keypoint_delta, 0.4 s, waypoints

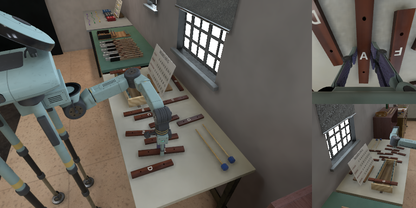R 20 796 594, 0 100 0, -12 0 99, 31. Base. Camera 819, -1 63 77, 100 1 0

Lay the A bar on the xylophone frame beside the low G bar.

R491461524498501531501501469
